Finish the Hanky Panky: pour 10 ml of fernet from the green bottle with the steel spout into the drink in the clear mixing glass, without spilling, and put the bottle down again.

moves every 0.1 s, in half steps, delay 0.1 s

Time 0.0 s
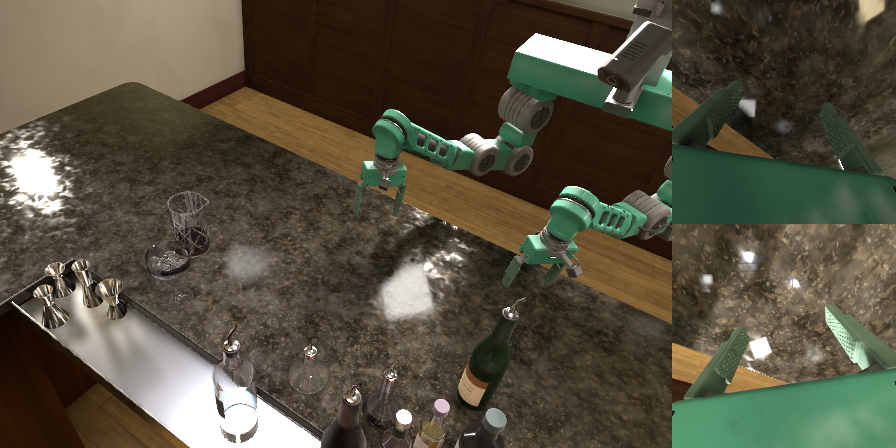C541 R547729525495599490402494482104e623708575 L637729465491599506402492482104e717703507

hold
B501498500
B502492498
B504483496
B505474495
B507465494
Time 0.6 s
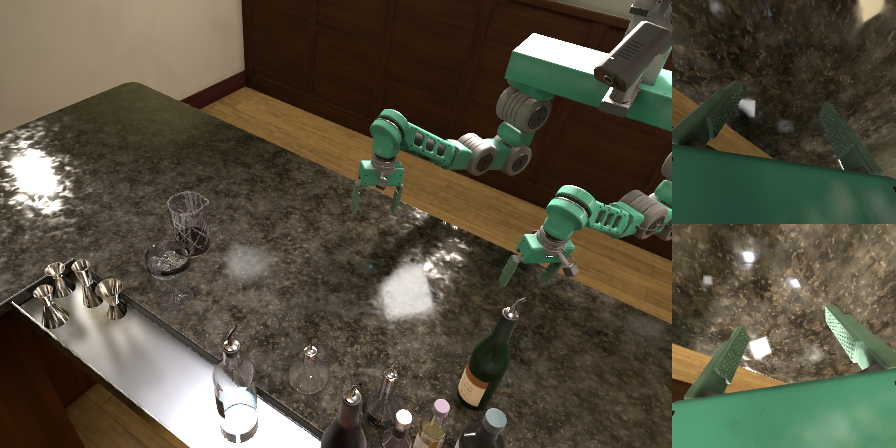C541 R545730527496599490402494483104e620708577 L634729467491599506402493482104e714703508

B509458492
B511450490
B512445489
B513440488
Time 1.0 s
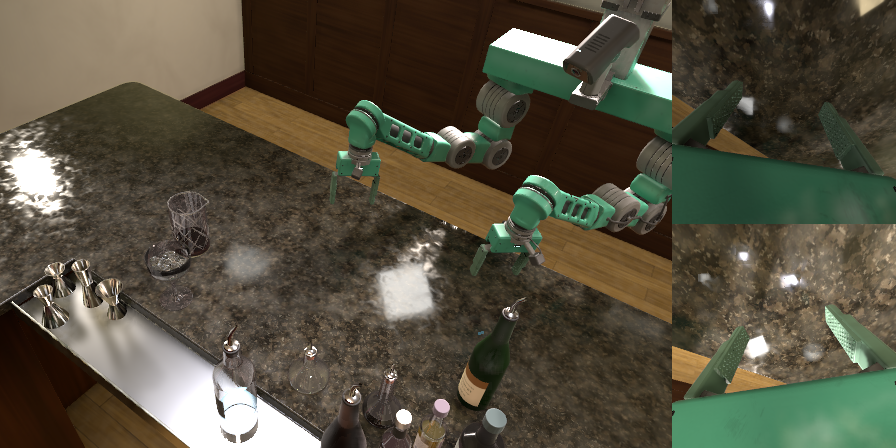C541 R525729539495599491401494485104e599708588 L613729476491599506401492485104e691703516

B514435487
B515431486
B515429486
B515428485
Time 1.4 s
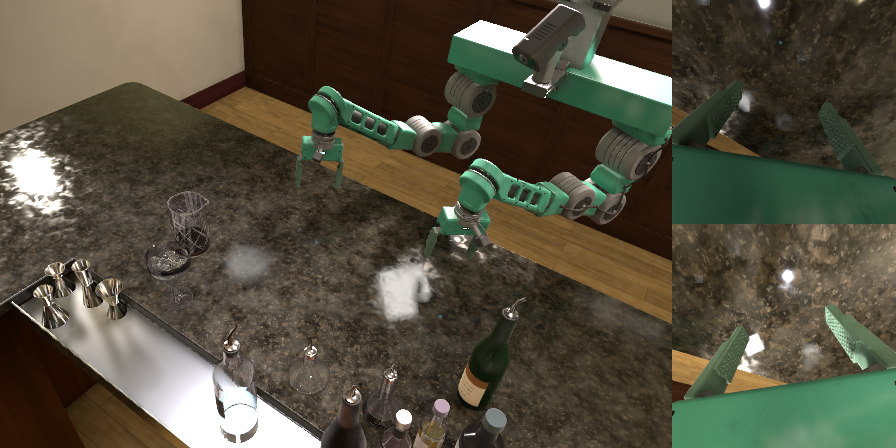C541 R502729554495599491401494488104e580708599 L587729488492599507401492488104e670703525

B515429485
B515429486
B514432487
B514435487
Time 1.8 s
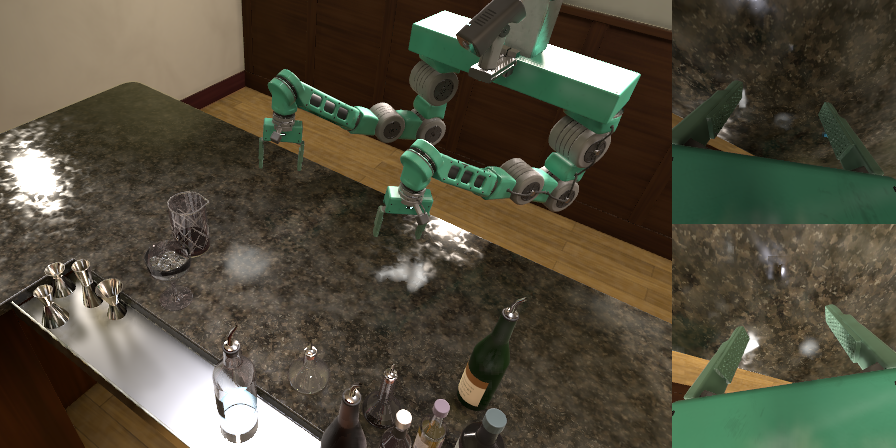C541 R473729574494599491400494493104e553708616 L556729505492599507401492492104e640703538

B513439487
B512443488
B511449490
B510456492
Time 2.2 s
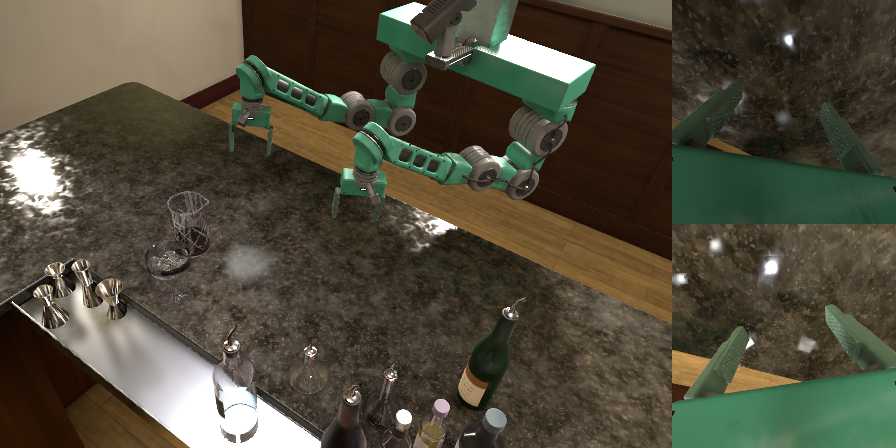C541 R449729593494599491400494496104e531708631 L529729521492599507400492496104e615703550

B508463493
B506472494
B504480496
B503489498
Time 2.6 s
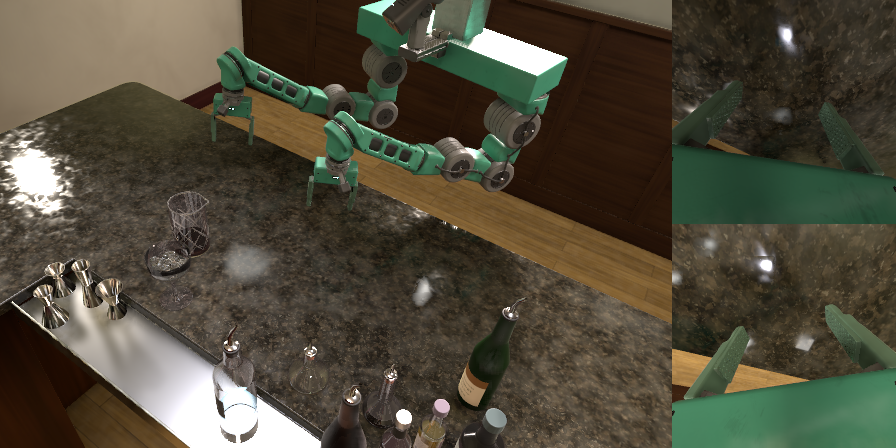C541 R434729604494599491400494498104e517708641 L513729531492599507400492498104e599703558

hold
hold
hold
hold
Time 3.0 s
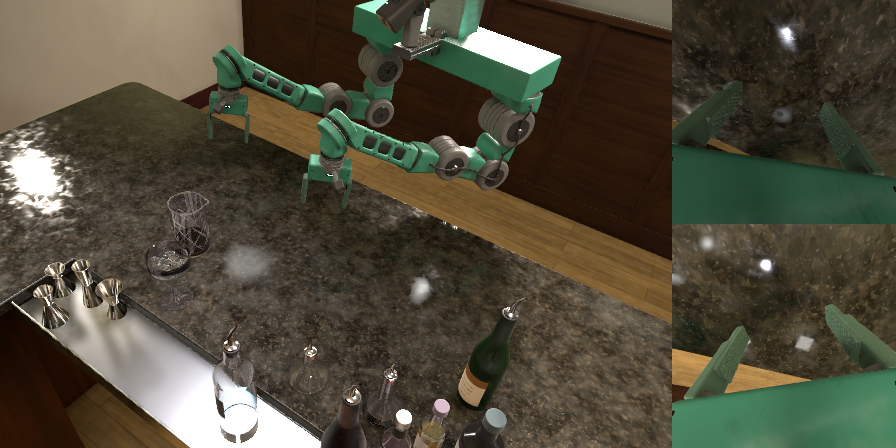C541 R432729606494599491400494499104e515708643 L511729532492599507400492498104e597703560

hold
hold
hold
L507498490498502504500
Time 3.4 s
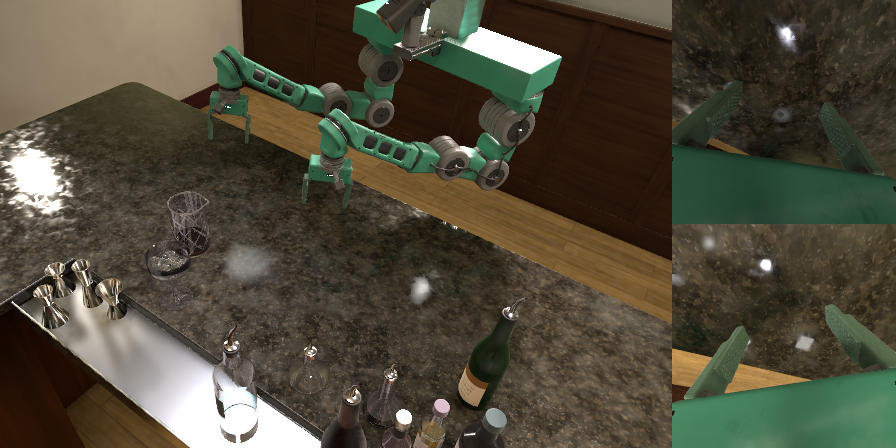C541 R432729606494599491400494499104e515708643 L511729532492599507400492498104e597703560

L517498477497506506500
L534496455494512511500
L550492433491516517500
L563490421489518521500
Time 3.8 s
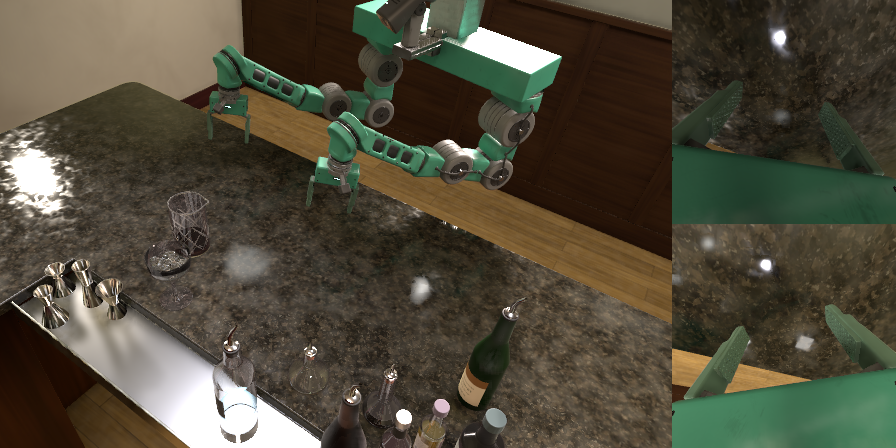C541 R432729606494599491400494499104e515708643 L515728526486599505401486505104e600706559

L567490417489520521500
L572488415488520519500
L572488415487518518500
L571488418488516516500
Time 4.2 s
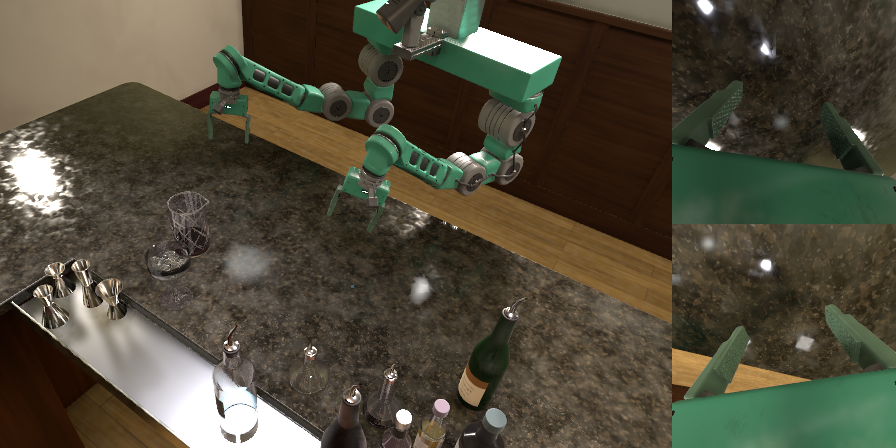C541 R432729606494599491400494499104e515708643 L530726509472596499406473520104e611714557

L574488415488516516500
L574488415485516516500
L573488417485516514500
L573488417487514515500
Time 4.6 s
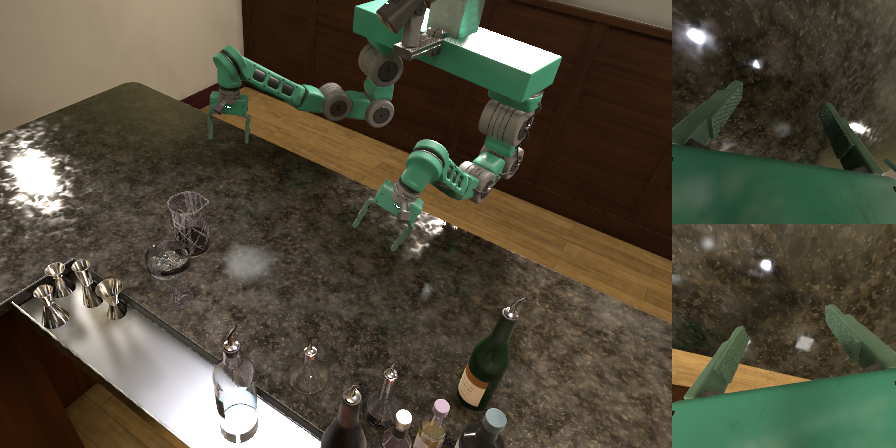C541 R432729606494599491400494499104e515708643 L545724492460592494413464533104e619720555

L573486417487514515500
L574488418484514515500
L574486418484514515500
L574486418484514515500
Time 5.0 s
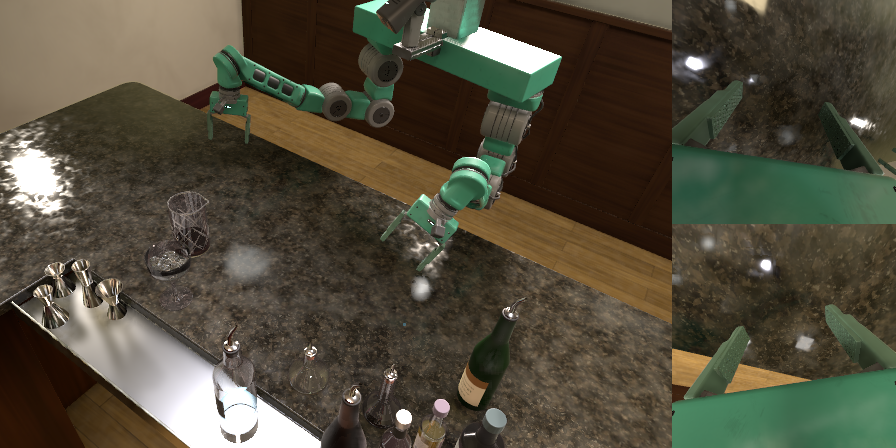C541 R432729606494599491400494499104e515708643 L561721475450586490421460546104e625722551

L573486417482512513500
L573486417482512513500
L573486417482512513500
L574486415481512515500
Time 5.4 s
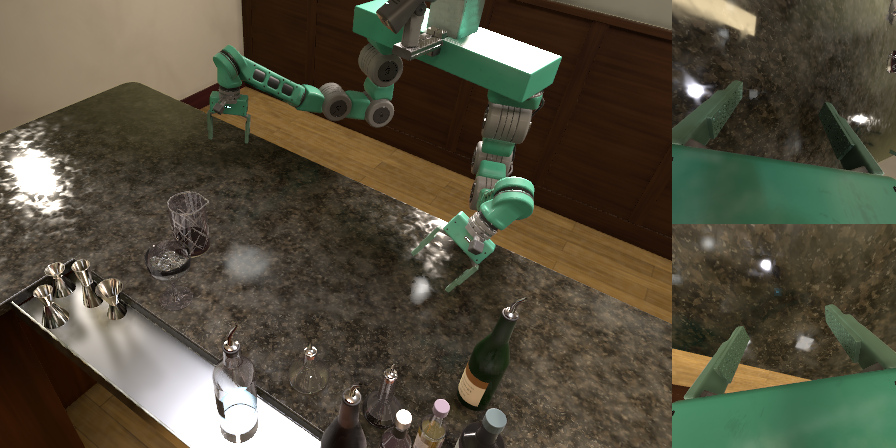C541 R432729606494599491400494499104e515708643 L579717456439578485432458560104e631722542

L572486415480512513500
L573486414478512515500
L570484414477512516500
L569486412477512516500
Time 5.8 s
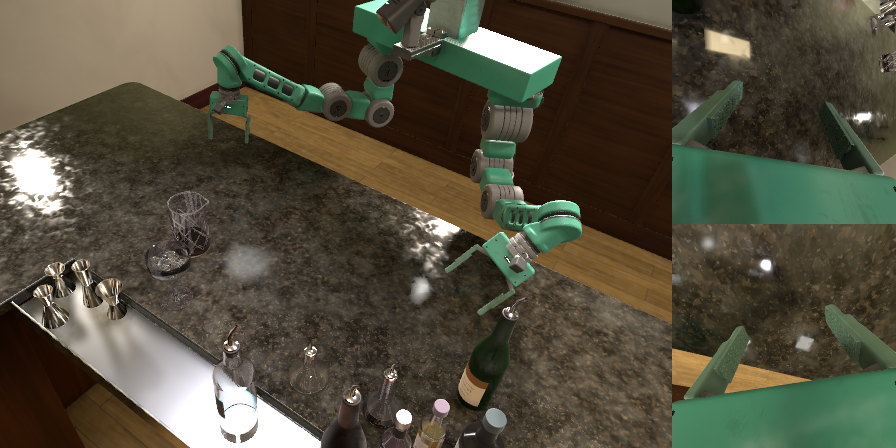C541 R432729606494599491400494499104e515708643 L592715440431570481441461570104e636721534

L566486412474512516500
L562486411471512516500
L559488410470512517500
L549488414468510518500
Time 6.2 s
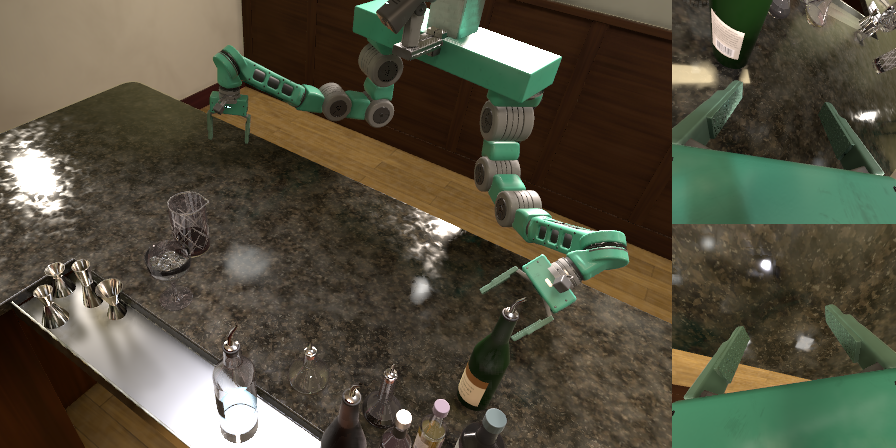C541 R432729606494599491400494499104e515708643 L606712422421557476452469582104e644717524

L537490419467510520500
L523492430465508518500
L510496440467506517500
L494498452467506517500
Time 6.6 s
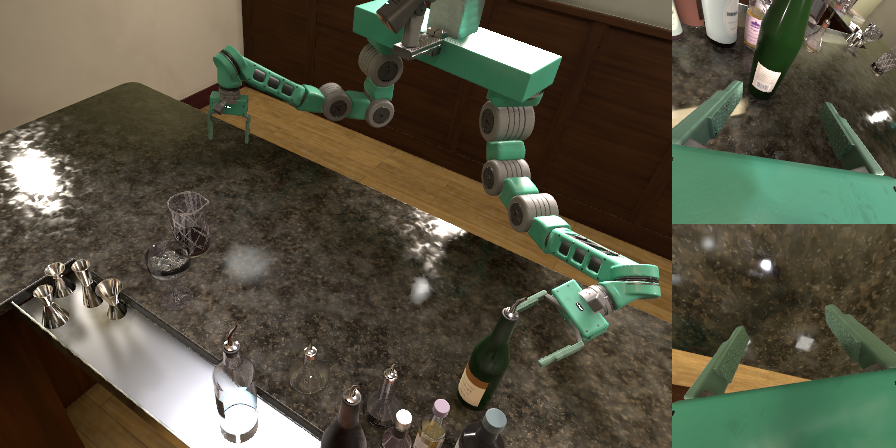C541 R432729606494599491400494499104e515708643 L614709405412537470462486592104e651712513

L480500464470504514500
L477502478477502510500
L481502488486502508500
hold
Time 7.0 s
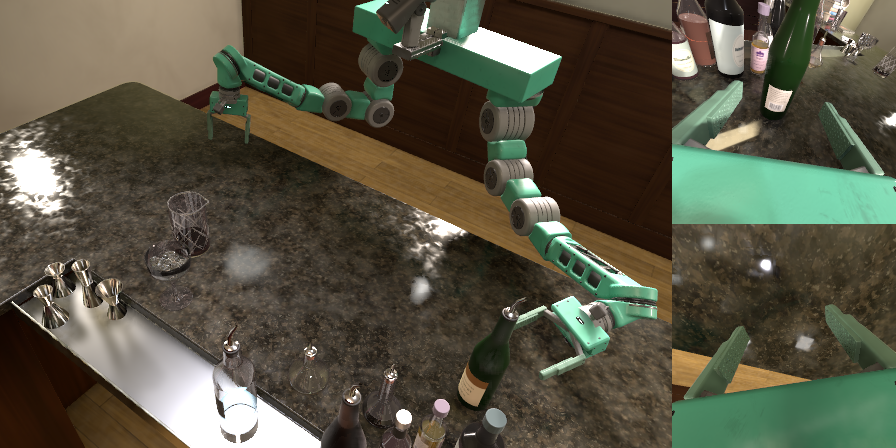C541 R432729606494599491400494499104e515708643 L611710400409526467465499594104e651713511

Le499534496
Le500534497
hold
L496502498
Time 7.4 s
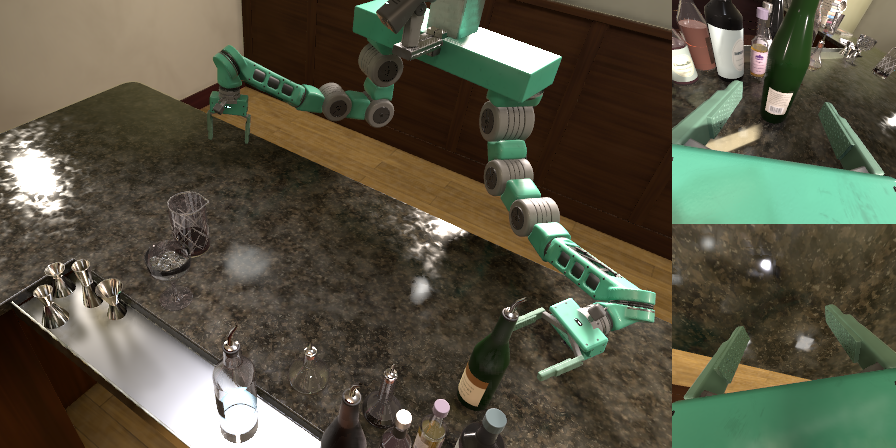C541 R432729606494599491400494499104e515708643 L610709399409524467466500594104e650714511

L486502494
L471504489
L448510479
L430514472
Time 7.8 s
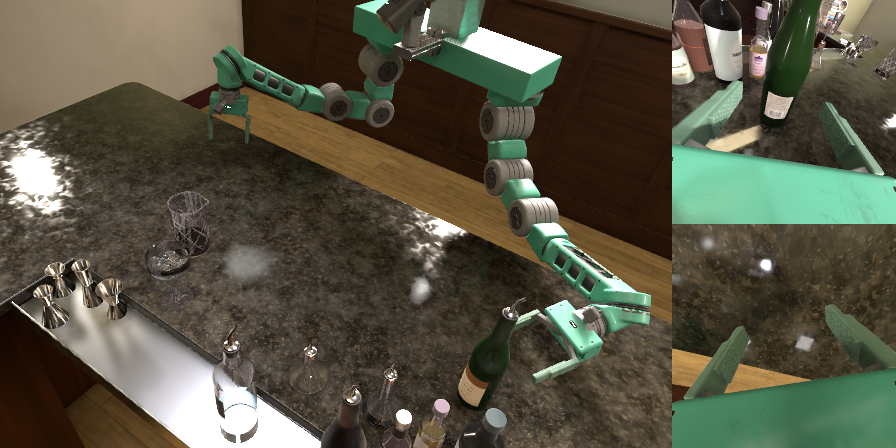C541 R432729606494599491400494499104e515708643 L606710398409524467466500594104e649713511

L421516470
L422518471499500499483
L433518477
L448514482
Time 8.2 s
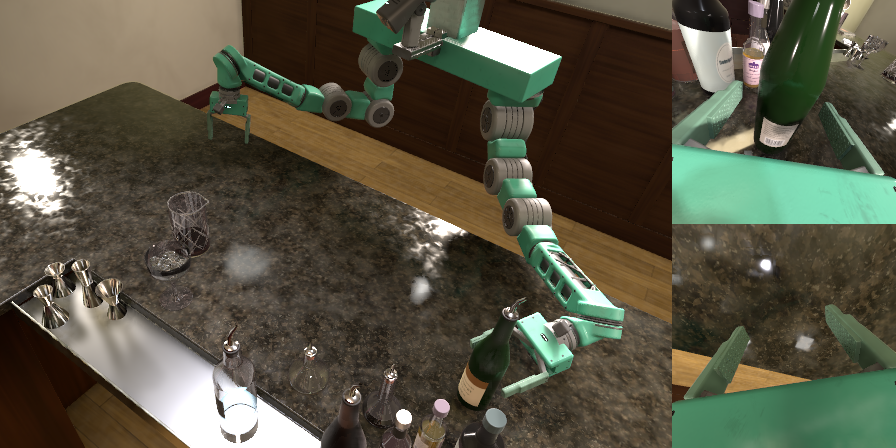C541 R432729606494599491400494499104e515708643 L590714392409524467466500594104e643710506

L468510489500498500500
L483506494
L493502498
hold
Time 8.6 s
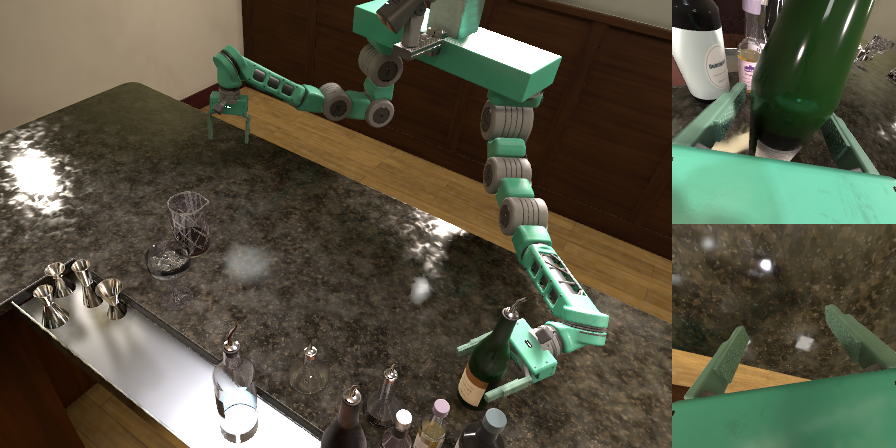C541 R432729606494599491400494499104e515708643 L584715389409524467466500594090e640709505

hold
L500498500500500500467
hold
hold
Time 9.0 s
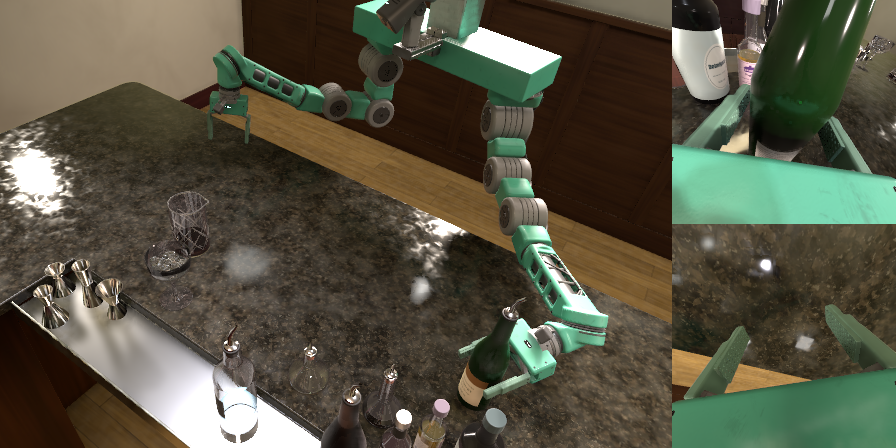C541 R432729606494599491400494499104e515708643 L584715389409524467466500594079e639709505

hold
hold
hold
hold
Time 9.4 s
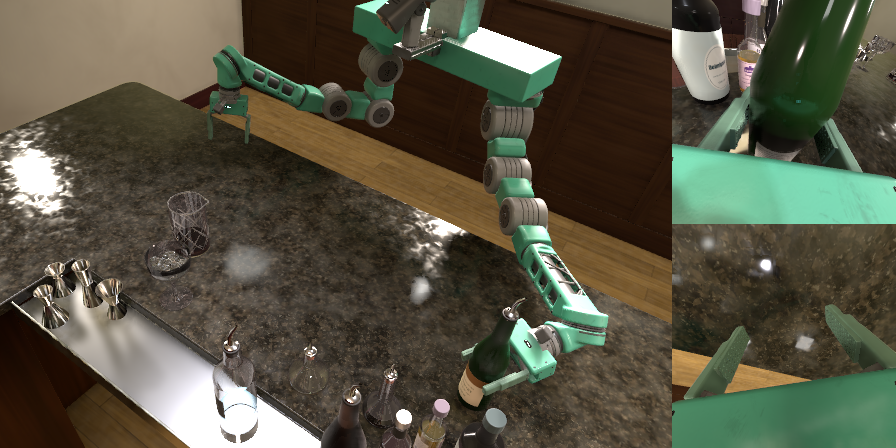C541 R432729606494599491400494499104e515708643 L584715389409524467466500594069e639709505

hold
hold
L500494500
L500484500
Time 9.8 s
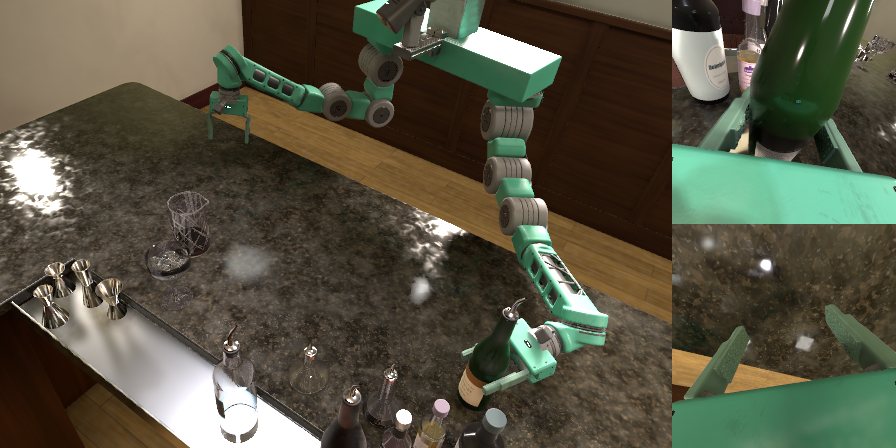C541 R432729606494599491400494499104e515708643 L584715389409524467466500594068e639709505

L500472500
L500460497
L502458496
L500468497
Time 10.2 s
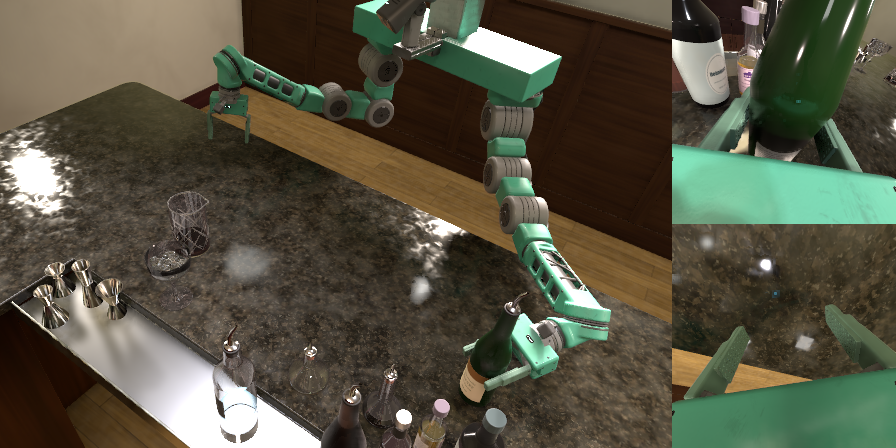C541 R432729606494599491400494499104e515708643 L584710389409525467466500594068e639707504

L501482499
hold
hold
hold
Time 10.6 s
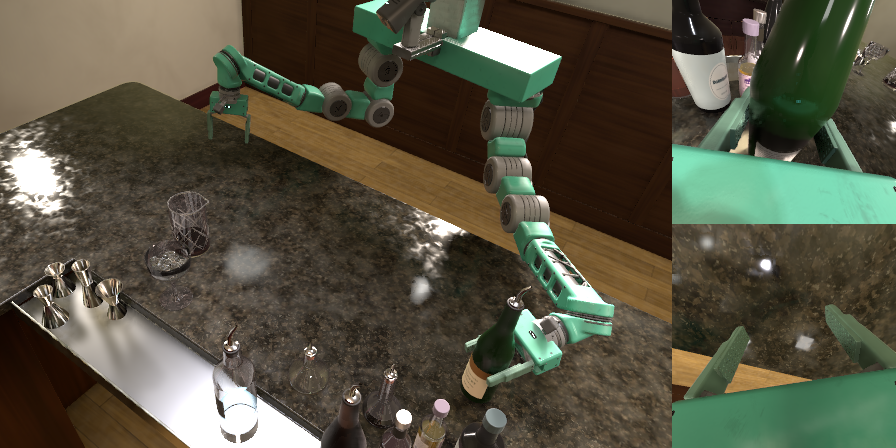C541 R432729606494599491400494499104e515708643 L584708389409524467466500594068e639706504

hold
hold
L500494497
hold
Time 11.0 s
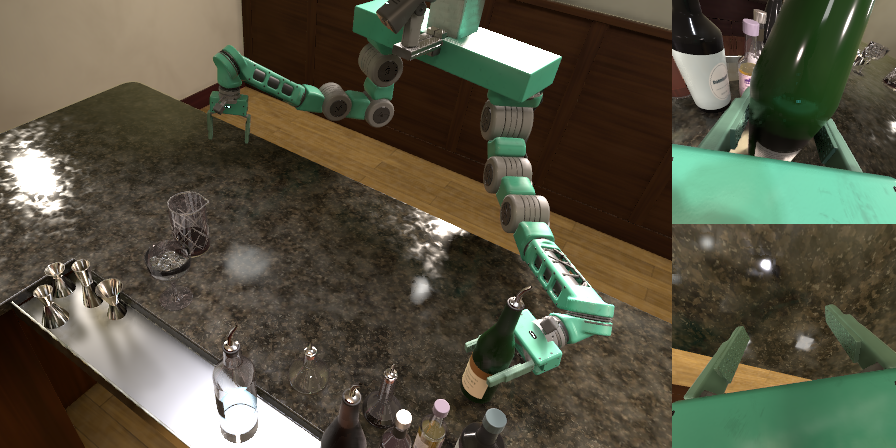C541 R432729606494599491400494499104e515708643 L584708389409524467466500594068e639706504

hold
hold
L493492507503504500500
L484488518507508502500
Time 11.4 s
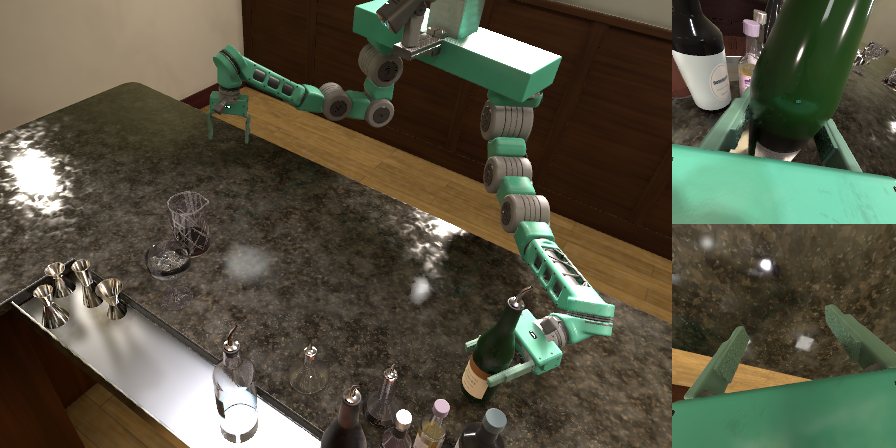C541 R432729606494599491400494499104e515708643 L584708390409525468466499594068e639705504

L464484541514514506500
L446484563521518508500
L429484582524522505500
L421484591524524505500
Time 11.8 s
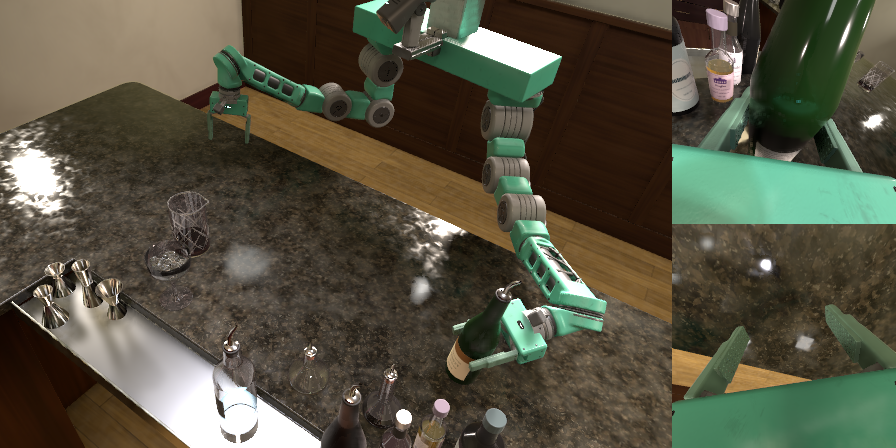C541 R432729606494599491400494499104e515708643 L576706399405524479476488596068e637706505

L418488594524524505500
L421492594522522504500
L421494594521520502500
L420494593520518501500
